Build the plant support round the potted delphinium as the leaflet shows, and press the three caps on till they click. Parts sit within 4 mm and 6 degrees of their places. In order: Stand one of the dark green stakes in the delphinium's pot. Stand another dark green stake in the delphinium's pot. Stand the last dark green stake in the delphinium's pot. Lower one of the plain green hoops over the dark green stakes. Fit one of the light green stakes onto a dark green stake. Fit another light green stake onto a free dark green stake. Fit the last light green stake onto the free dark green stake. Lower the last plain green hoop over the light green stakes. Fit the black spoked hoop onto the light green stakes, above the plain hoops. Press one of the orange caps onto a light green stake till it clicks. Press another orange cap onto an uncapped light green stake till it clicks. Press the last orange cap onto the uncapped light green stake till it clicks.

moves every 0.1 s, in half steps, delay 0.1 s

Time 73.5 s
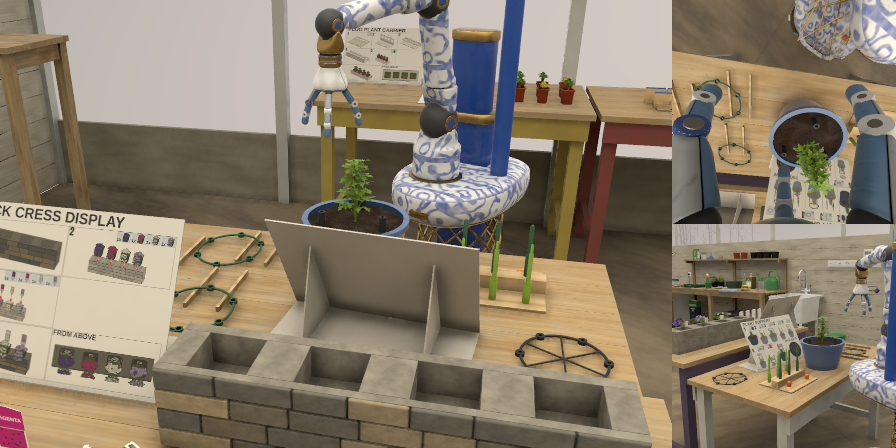C523 R497608679500600500581500442142t500418647i571541647m429541647e565534723

hold
R506494496t500506500i495497500m505497500
R515484489500498500500t500512500i490494500m510494500
R531480478t500511500i490494500m510494500
R547482465500496500500t500509499i491495499m509495499
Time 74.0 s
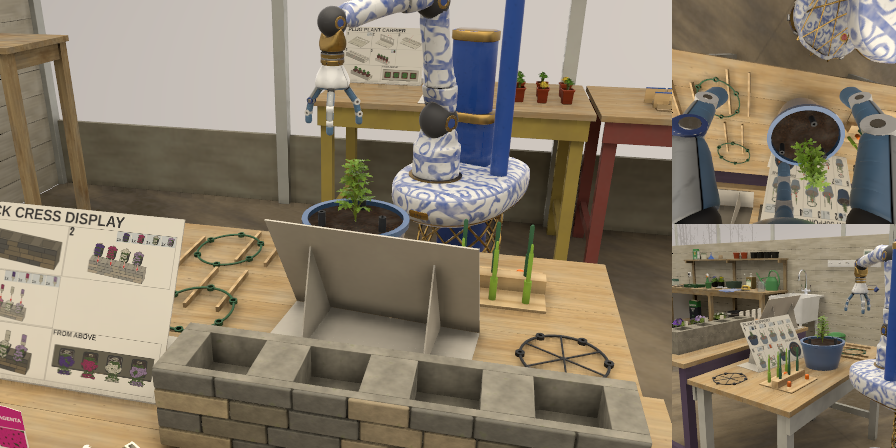C523 R500606677500600500582500443126t500429647i562536647m438536647e566534724

R565486451500494500500t500506500i491495500m509495500
R578492441500494500500t500505500i490495500m510495500
R585498435500494500500t500506500i490494500m510494500
R586502433499494497500t500507500i490494500m510494500
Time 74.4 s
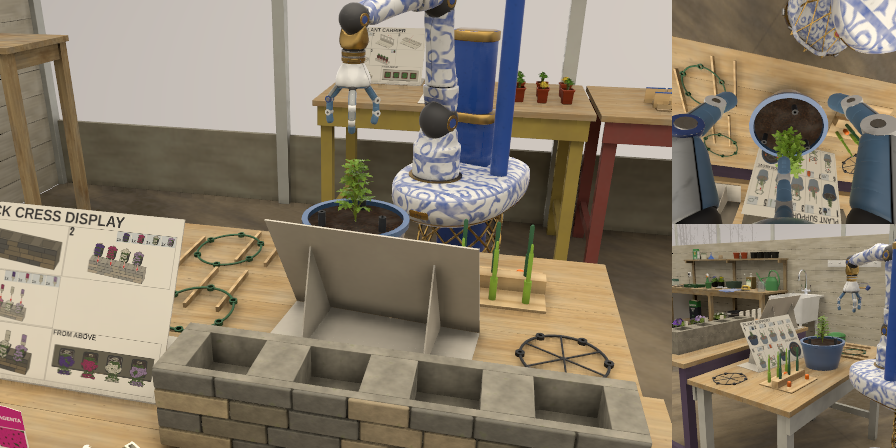C523 R515604665499600501584501446105t500436647i551530647m449530647e571533725

R587506434499494497500t500508500i490494500m510494500
R587510434t500508500i490494500m510494500
R587514434498496499500t500508500i490494500m510494500
R586516433498494499500t500508500i490494500m510494500
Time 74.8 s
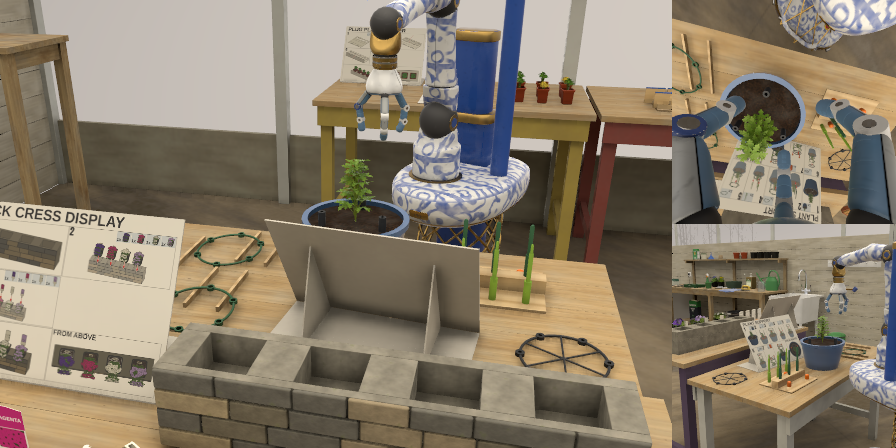C523 R531605652500600501586501448083t500444647i541524647m459524647e571533723

R585520435498494499500t500509500i489494500m511494500
R585524435499494497500t500510500i490495500m510494500
R582530436499494497500t500512500i495497500m505497500
R582534436t500512500i497498500m503498500
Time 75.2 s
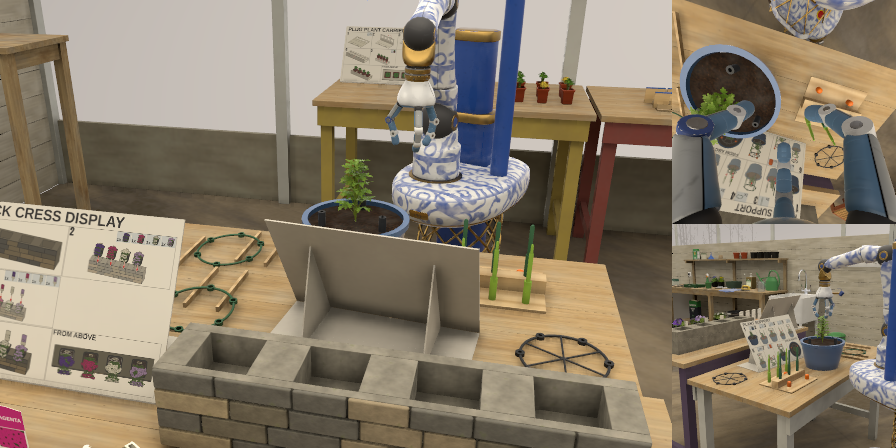C523 R549610638500600500588500452058t500456647i529517647m471517647e570534717

R580540437498496499500
R577546439498494499500t500503499i493496498m507496498
R573556443498494499500t500502500i499499500m501500500
R569562448498496499500t500503499i497498499m503498499
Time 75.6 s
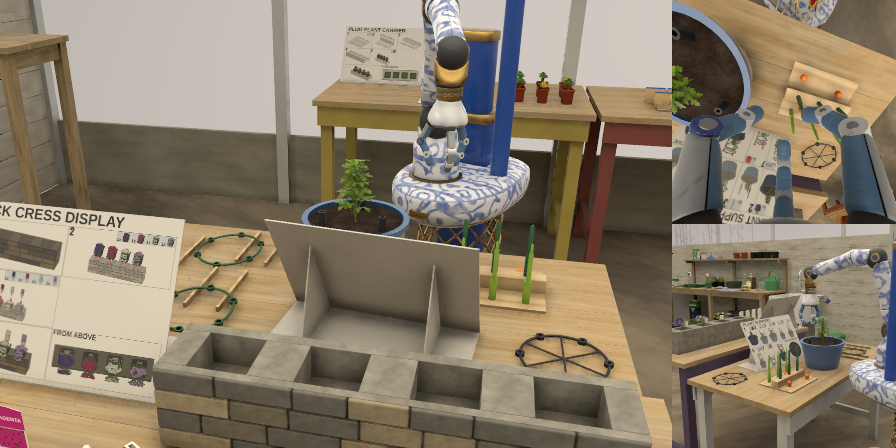C523 R568621623500600501590500456045t500465646i524514646m475514646e568538703

R557566456498496499500t500508499i494496498m506497498
R540566467t500501500i501501500m499501500
R524558479t500501501i503502501m497502501
R510546491
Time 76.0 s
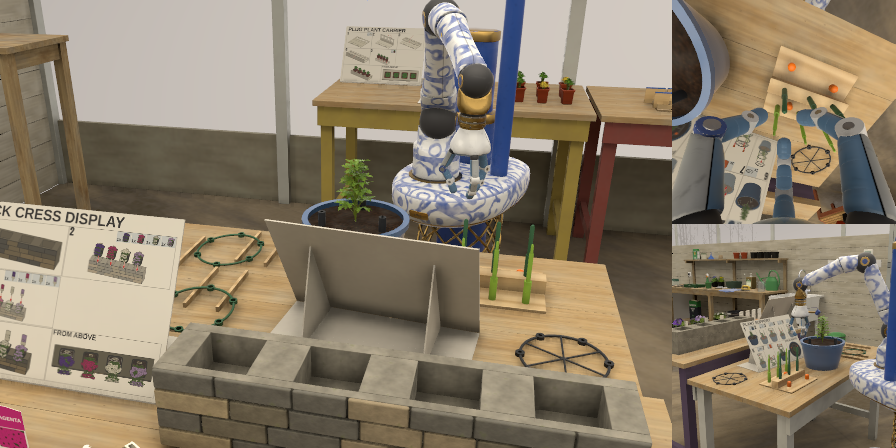C523 R577633617500600501591500458039t500470646i523513645m477513645e567542694

R502528496
hold
R500502500
hold
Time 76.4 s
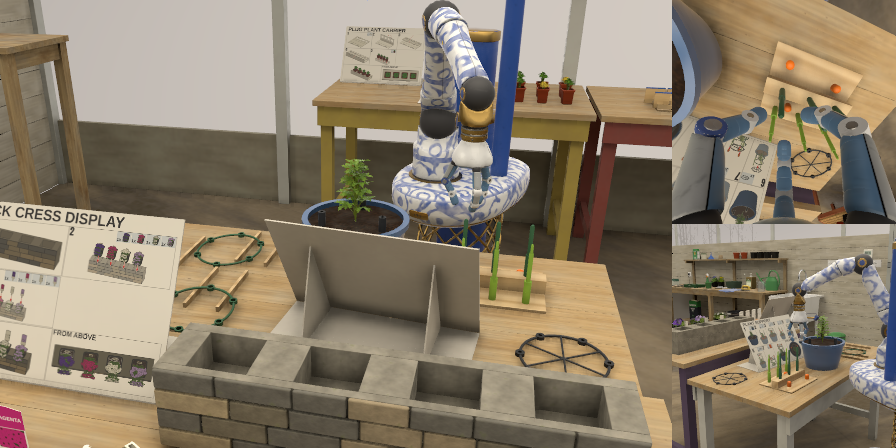C523 R578638616500600500590500457045t500469647i526515647m474515647e567543691

hold
R498502499t500501500i499500500
R495512491t500506500i496498500m504497500
R493526484
R495542487t500506500i496497500m504497500
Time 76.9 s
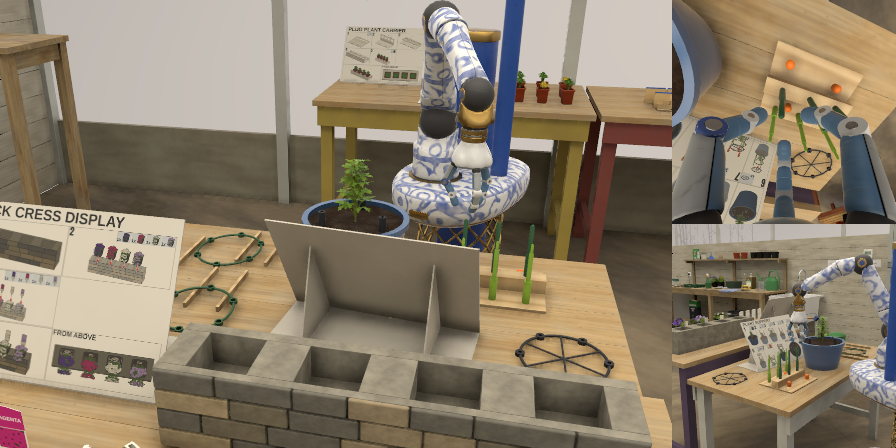C523 R577640615500600500591500457040t500472647i525514647m475514647e566545688

R498552495t500506500i496497500m505497500
R500554500t500506500i496497500m505498500
R500552500t500506500i496498500m505498500
R500540500t500506500i495498500m505497500
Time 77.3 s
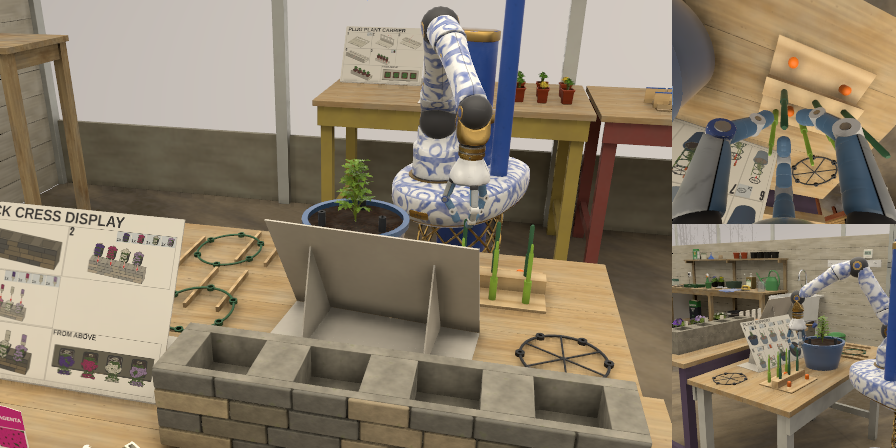C523 R577649613500600500591500458029t500479647i521512647m480512647e566547684

R500524500t500506500i495498500m504497500
R500510500t500506500i495497500m505497500
Rt500506500i495497500m505497500
Rt500506500i495497500m505497500
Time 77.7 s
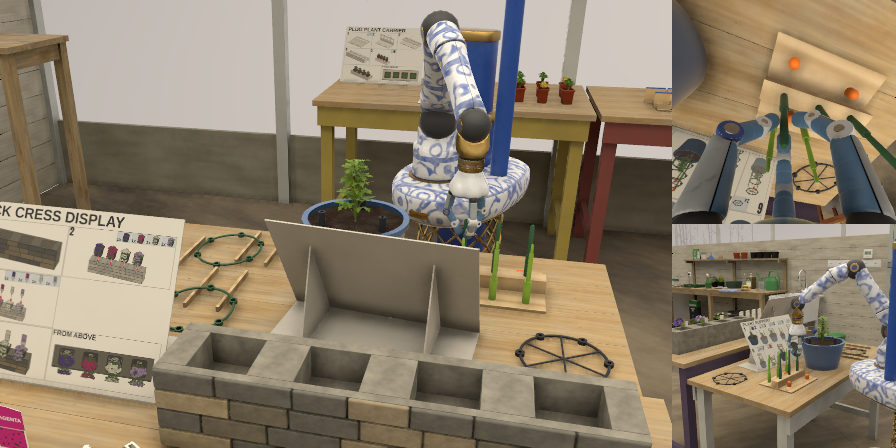C523 R577655613500600500590500457015t500487647i515509647m485508647e565549682

Rt500506500i495497500m505497500
Rt500506500i495497500m505497500
Rt500502499i498499499m502499499
R500498500t500506496i492495495m508496495
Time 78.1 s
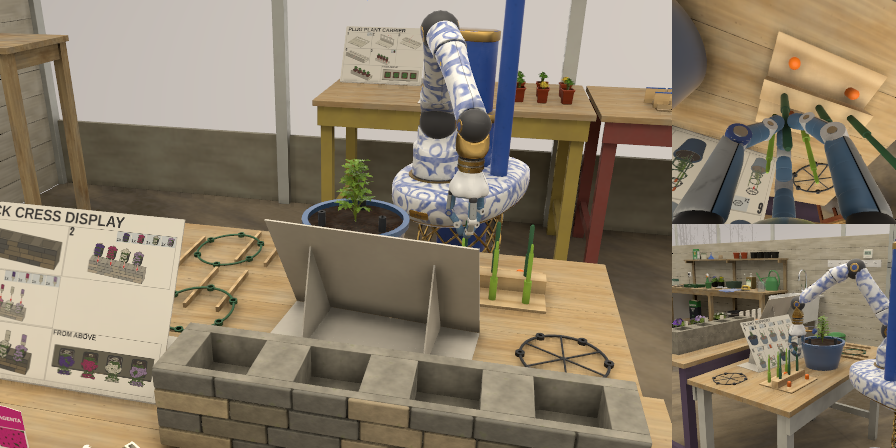C523 R577655613500600500591500457006t500492648i511507648m489506648e565549682

R500486500t500510493i486492491m514492491
R500472500t500513492i483490489m517490489
R499460502
R500454500
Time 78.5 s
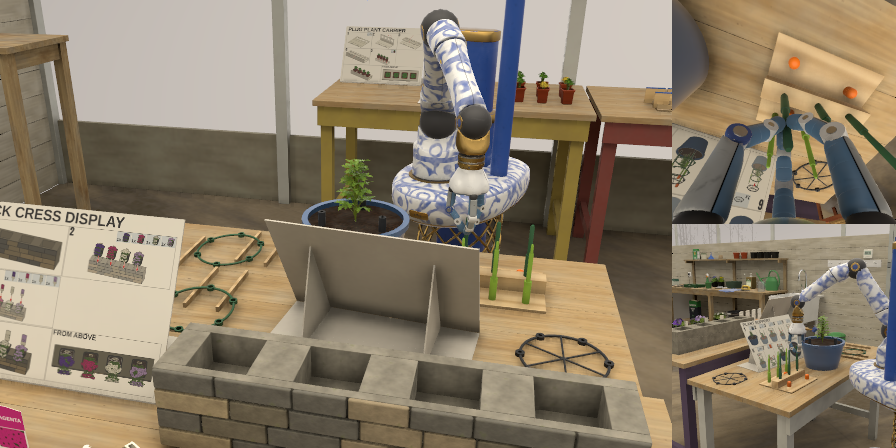C523 R577651613500600500591500458003t500493646i510506647m490505646e566547684

R502450501m516492490
R500452500
R500478500
R500508500
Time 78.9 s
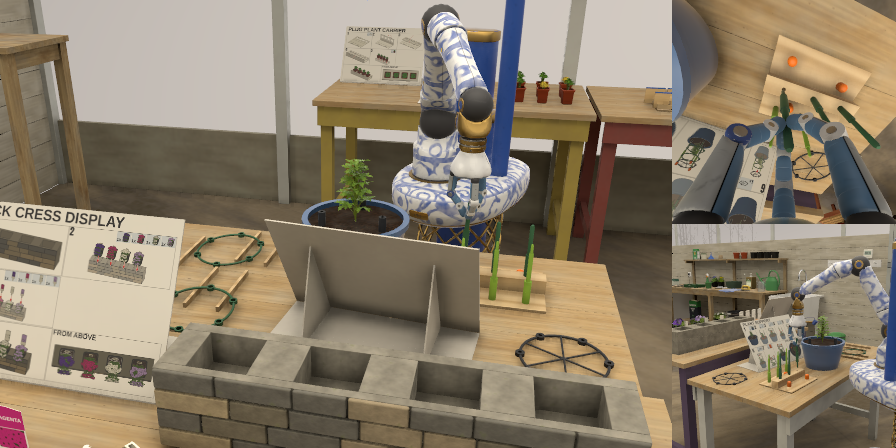C523 R577642613500600499590500457003t500494646i511506646m490505646e566545687

R500514500
R499506502
hold
hold
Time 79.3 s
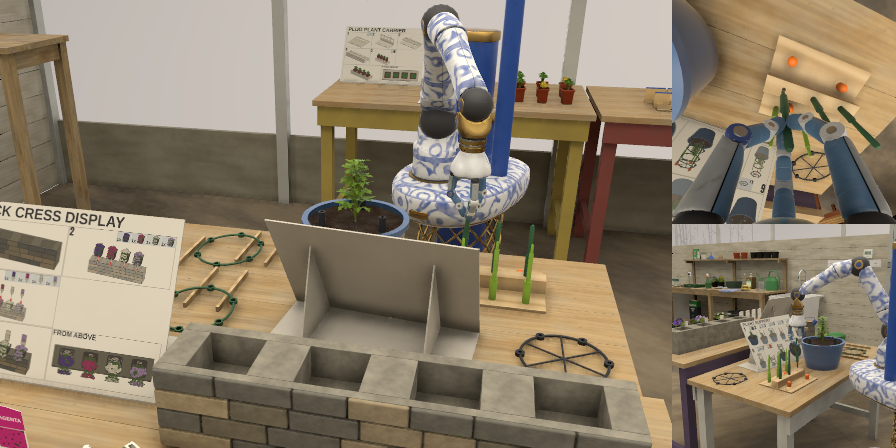C523 R577644614500600500591500457003t500494646i511506646m490505646e566546687

hold
R500488500e500490500
R500472500e500472500
R500458500e500458500
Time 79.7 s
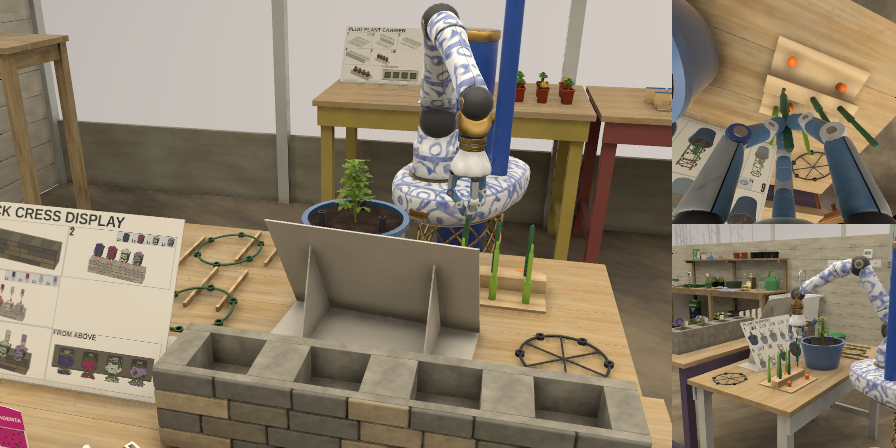C523 R577642613500600500591500457003t500494646i511506646m490505646e566545687

R500452500e500454500
R500454500e500456500
R500464500t500511494i483491489e501462498
R500482500e501478498
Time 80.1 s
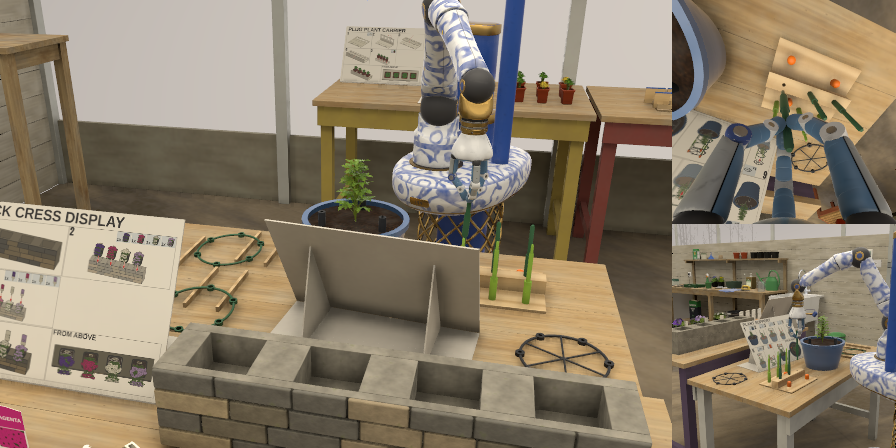C523 R577632613500600500591500457003t500494646i511506646m490505646e566536687

hold
hold
hold
hold
R489490491
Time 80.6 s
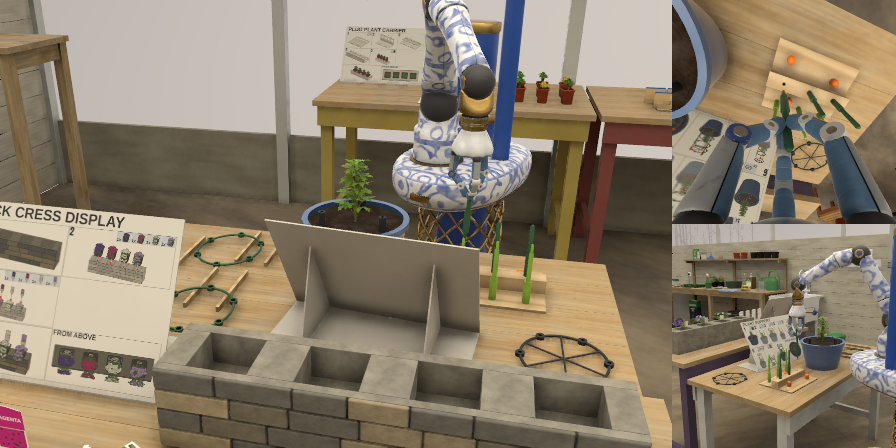C523 R577631613500600500591500457003t500494646i510506646m490505646e566533687

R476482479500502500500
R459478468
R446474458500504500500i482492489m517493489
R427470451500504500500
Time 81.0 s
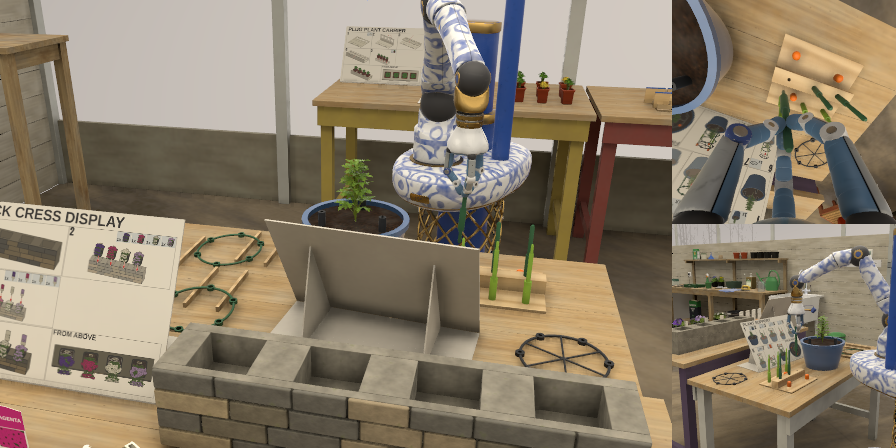C523 R571628609500600500590500457003t500494646i510506646m490505646e563535684

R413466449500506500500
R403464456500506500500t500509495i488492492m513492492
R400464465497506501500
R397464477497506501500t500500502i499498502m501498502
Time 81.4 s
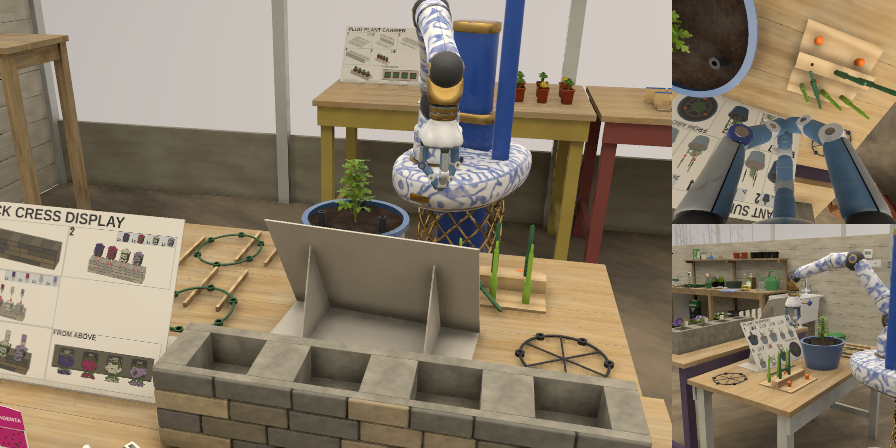C523 R555621600501600501588500453000t500496645i507505645m493505645e558540679

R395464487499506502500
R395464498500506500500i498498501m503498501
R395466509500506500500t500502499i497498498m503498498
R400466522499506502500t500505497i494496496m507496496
